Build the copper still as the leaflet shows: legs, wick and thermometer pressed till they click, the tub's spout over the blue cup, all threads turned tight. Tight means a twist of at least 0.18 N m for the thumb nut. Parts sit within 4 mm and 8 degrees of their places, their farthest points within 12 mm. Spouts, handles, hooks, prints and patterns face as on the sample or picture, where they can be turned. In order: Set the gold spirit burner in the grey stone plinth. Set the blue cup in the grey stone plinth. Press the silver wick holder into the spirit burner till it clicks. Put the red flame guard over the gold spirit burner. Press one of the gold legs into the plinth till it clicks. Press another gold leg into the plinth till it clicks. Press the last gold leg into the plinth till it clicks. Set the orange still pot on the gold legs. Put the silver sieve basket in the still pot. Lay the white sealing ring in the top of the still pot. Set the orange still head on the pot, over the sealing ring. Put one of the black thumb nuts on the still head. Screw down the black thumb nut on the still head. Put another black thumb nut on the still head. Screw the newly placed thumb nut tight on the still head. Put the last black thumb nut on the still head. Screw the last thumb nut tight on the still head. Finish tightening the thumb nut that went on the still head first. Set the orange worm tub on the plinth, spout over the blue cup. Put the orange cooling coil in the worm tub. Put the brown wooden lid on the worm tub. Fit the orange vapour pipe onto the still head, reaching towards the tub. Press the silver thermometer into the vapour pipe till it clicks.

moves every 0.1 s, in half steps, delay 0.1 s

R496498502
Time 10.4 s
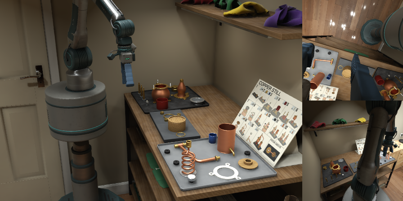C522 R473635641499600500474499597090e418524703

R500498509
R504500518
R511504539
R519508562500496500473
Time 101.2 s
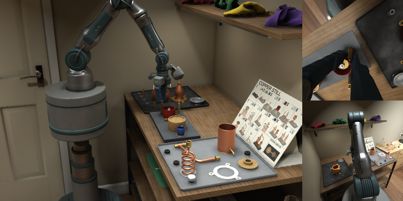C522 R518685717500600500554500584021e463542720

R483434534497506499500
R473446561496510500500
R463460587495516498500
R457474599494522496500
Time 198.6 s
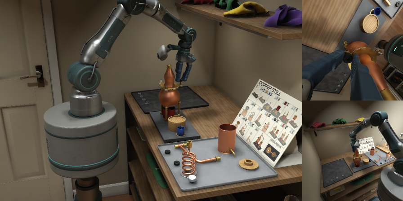C522 R539655706482598491413480455024e481544667

R498500496
R499506498
R499510498
R498510496
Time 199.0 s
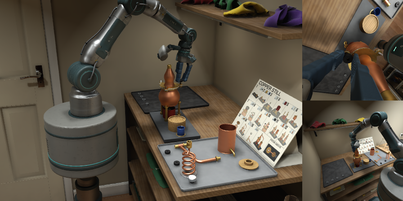C522 R540656706482598490413479455024e481545668

R498510496
R498508496
R498498496
hold
hold
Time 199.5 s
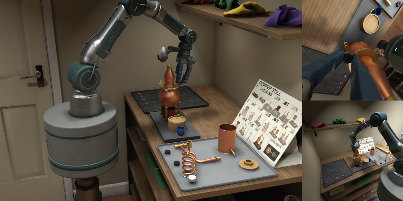C522 R540657706482598491413479455024e482545668

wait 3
R497498499500504500500
R496498502500528500500
R495498504502554499500
R497498508502580499500
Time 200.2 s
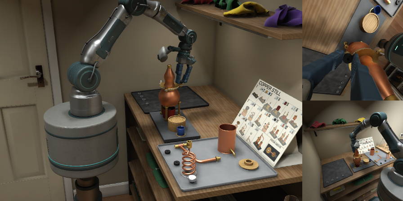C522 R539657706481598493408479467024e482545667

R498496510500598500500
R500496511500606500500
R503496512502608499500
R505496511503608501500
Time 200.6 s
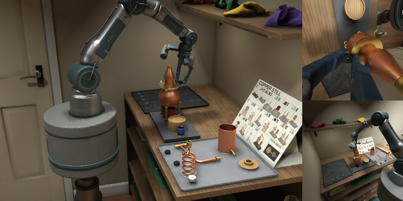C522 R539657709481598506408480534024e481543664

R509496509503604501500
R508496507502590499500
R507496506500572500510
R505496502500542500500
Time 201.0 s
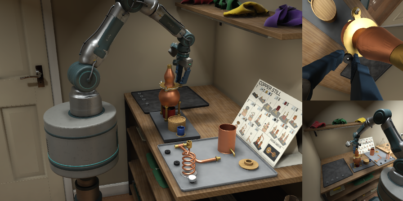C522 R540657711489598516446480581024e479540662

hold
hold
R497498497
R496498500
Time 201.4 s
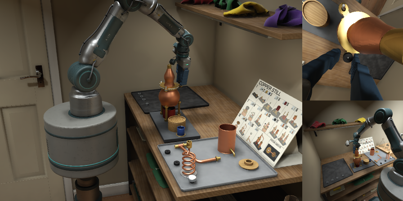C522 R541657711492598518462480590034e478540661

R495498502
hold
hold
hold
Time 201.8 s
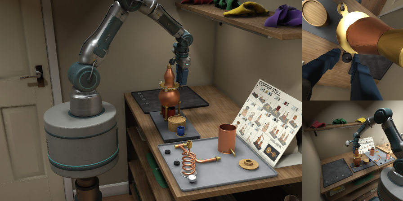C522 R541657712492598518461480590034e477540662

R494500496499472498500
R489504496497442499500
R486504493497414499500
R488500488497398499500
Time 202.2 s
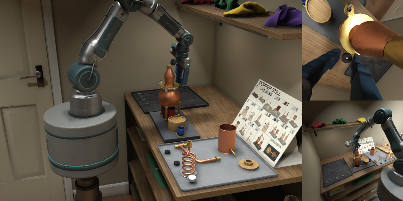C522 R540658712488598514439481577034e479541663

R490498483499390498500
R493496479500388500500
R495498480498388501500
R500498480498388501500
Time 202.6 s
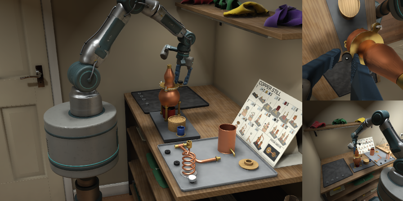C522 R538658708482598502402482511034e481544666

R503498481500388500500
R507498481499388498500
R510498484499388498500
R512498488499388498500
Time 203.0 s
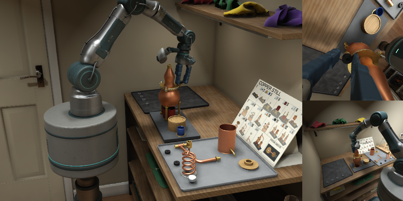C522 R540658705486598488425482437034e480544669

R514496492499388498500
R515496493499390498500
R514496496499406498500
R510498498499426498483
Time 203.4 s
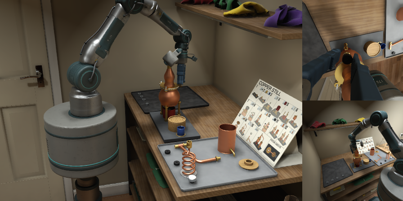C522 R543658704499598482492482402034e477543669

R505498502499458498500
R500498504500484500500
hold
R498498501500506500500
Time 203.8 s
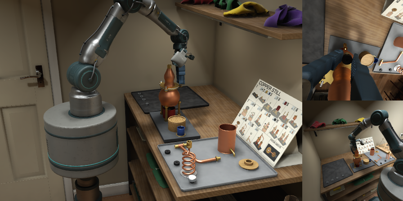C522 R544658704504598482519482404026e477542669

R495498498500530500500
R491498500502558499500
R487498499502586499500
R486498502500604500500
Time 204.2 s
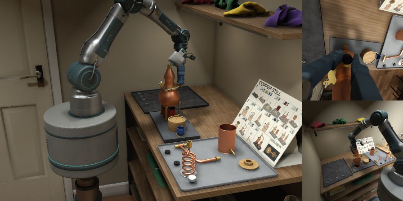C522 R543658704499598482492482402026e478543670

R485498505501612502500
R485498507501614502500
R487496510503614501500
R490496511503616501500
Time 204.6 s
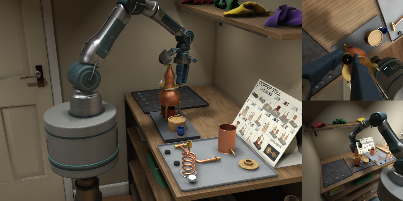C522 R540658705487598487425481436026e481545669

R492496512503616501500
R495496513501614502500
R498496514501614502500
R499496513503614503500
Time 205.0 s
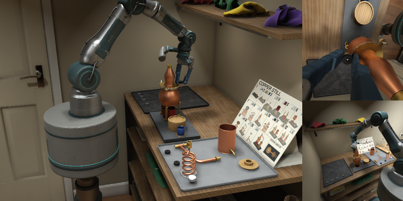C522 R539658708482598500402482511026e481544666

R504496514503612503500
R506496513503608503500
R507496510503596501500
R507496506503576501510
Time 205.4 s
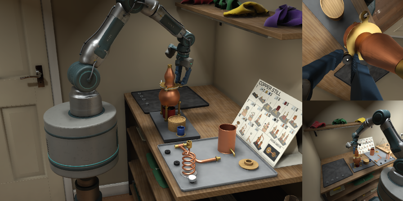C522 R540658711488598513439482577026e479541663

R503496503503544501508
hold
hold
hold
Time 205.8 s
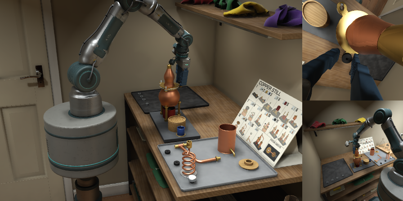C522 R541658712492598516462482591034e478540662

R496496500
R496496502500494500500
R493498499500472500500
R491498495499444498500
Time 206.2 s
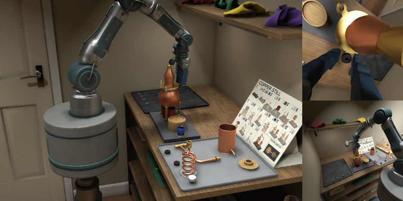C522 R541658712491598516459482589034e478540663

R489498490499416498500
R489498485500398500500
R489498481500390500500
R494498481500388500500
